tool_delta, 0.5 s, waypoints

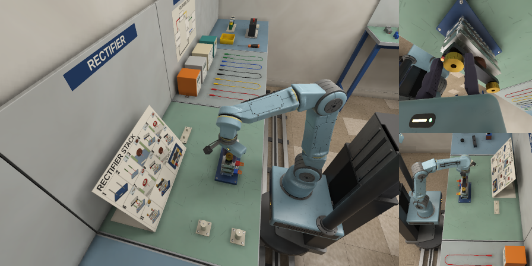R 91 652 500, 0 100 0, -71 0 71, 39. Base. Camera 1684, -2 73 69, 100 3 0

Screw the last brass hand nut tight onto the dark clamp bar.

R515491500500500378500 B500500500
